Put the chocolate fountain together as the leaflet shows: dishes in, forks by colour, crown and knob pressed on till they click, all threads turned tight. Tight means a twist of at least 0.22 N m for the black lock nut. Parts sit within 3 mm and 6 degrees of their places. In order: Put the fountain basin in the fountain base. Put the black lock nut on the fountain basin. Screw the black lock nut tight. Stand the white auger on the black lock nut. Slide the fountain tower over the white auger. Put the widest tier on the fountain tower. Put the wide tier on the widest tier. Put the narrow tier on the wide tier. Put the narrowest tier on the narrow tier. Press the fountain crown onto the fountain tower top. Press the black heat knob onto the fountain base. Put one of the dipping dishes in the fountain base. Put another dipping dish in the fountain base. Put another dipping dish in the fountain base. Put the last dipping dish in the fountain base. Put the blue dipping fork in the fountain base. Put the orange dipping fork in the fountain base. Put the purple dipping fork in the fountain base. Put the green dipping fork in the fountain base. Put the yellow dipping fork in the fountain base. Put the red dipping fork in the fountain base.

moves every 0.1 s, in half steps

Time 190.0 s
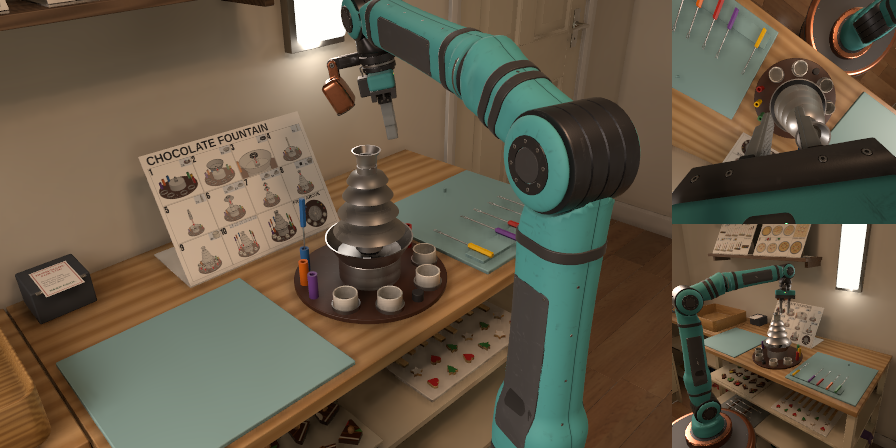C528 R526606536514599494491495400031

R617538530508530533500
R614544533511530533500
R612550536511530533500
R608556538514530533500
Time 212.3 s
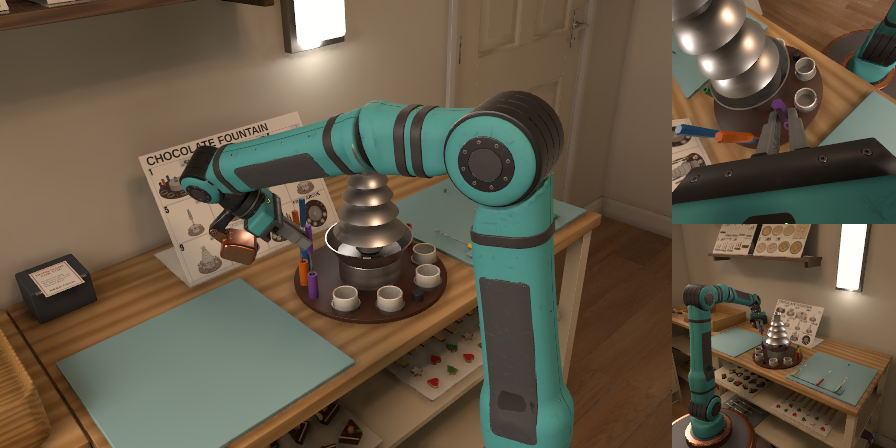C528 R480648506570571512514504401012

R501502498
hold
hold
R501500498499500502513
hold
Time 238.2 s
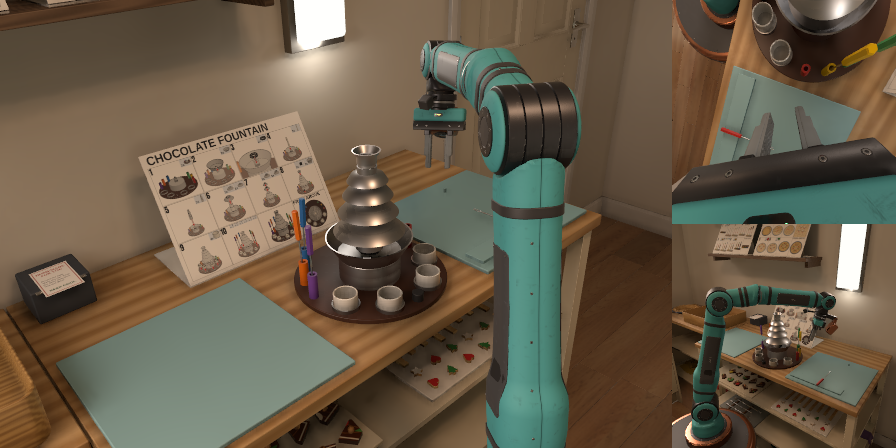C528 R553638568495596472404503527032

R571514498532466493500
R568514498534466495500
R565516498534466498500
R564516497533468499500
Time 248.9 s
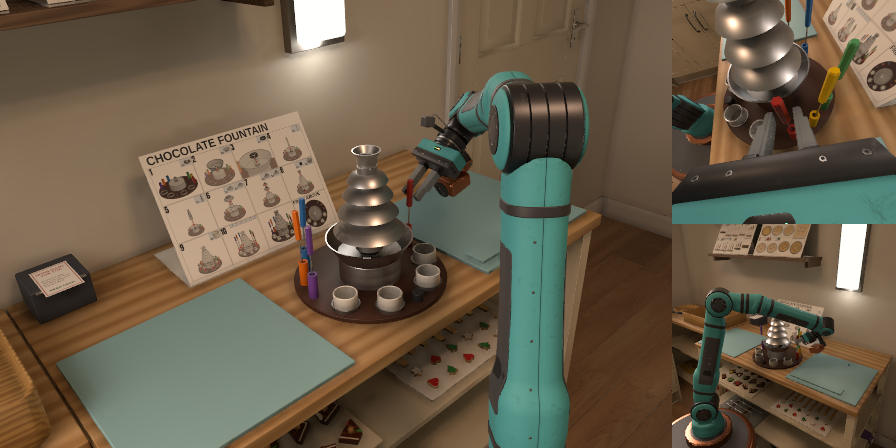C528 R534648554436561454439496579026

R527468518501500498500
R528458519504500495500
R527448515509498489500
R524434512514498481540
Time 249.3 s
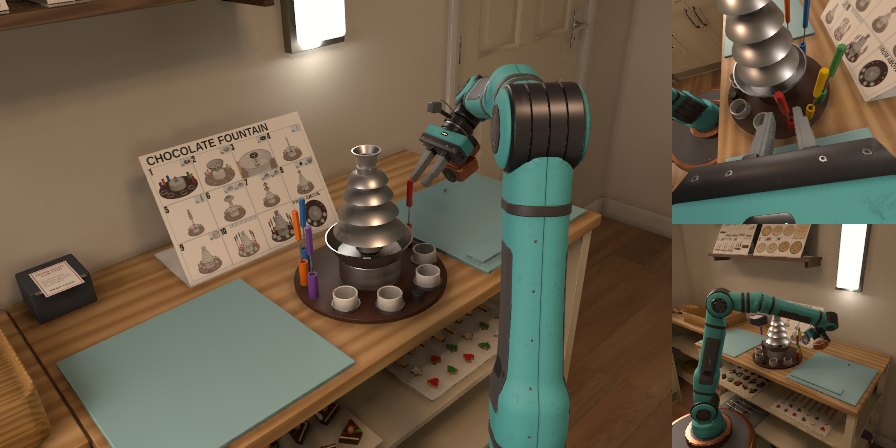C528 R540640558439565455438496579026

R522428508519496474540
R522426506522496469540
R527430502523496467540
R531430501524498466534
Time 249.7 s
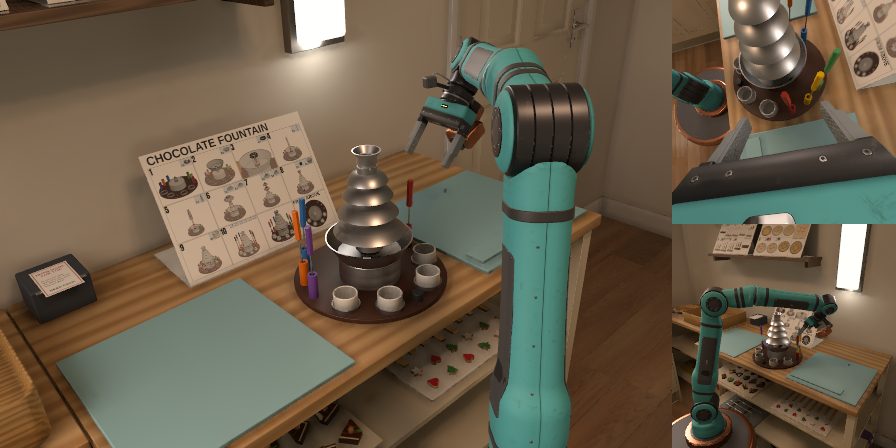C528 R544627559454581464436497577107

R539436497523498467500
R546442492522498469500
R547456485517498475500
R544470483513498482500
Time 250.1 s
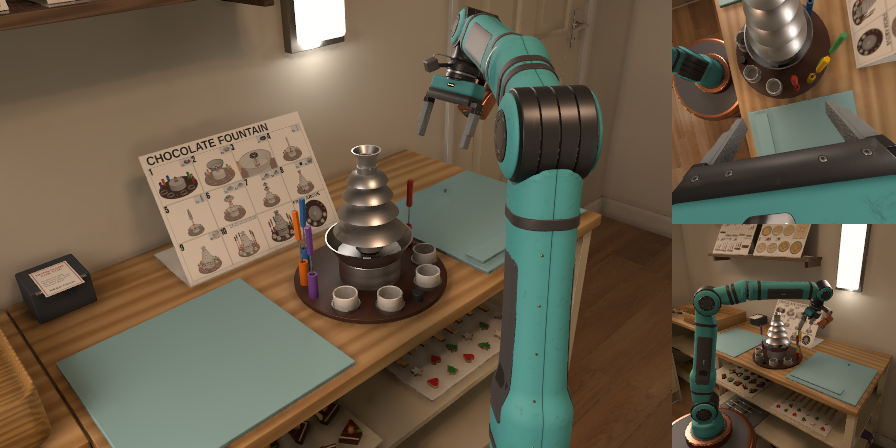C528 R551618558468591474435499576110

R533484483508498488500
hold
hold
hold
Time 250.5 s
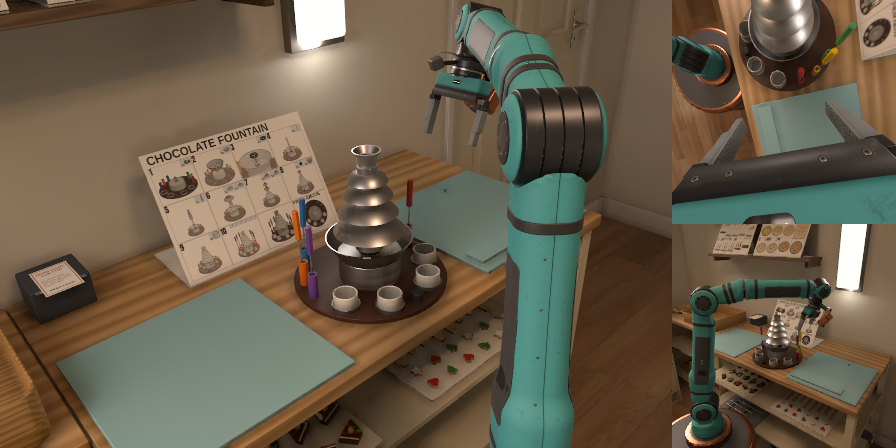C528 R555617557473593476434500575110

hold
hold
hold
hold
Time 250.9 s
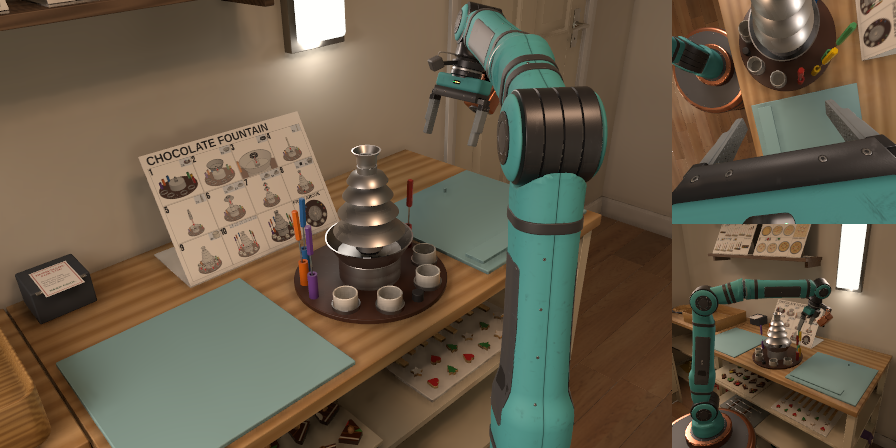C528 R555617557473593476434500575110

hold
hold
hold
hold
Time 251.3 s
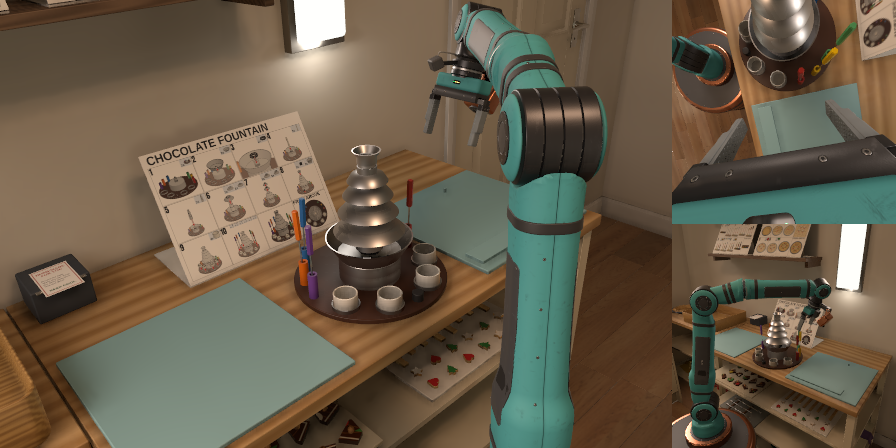C528 R555617557473593476434500575110

done
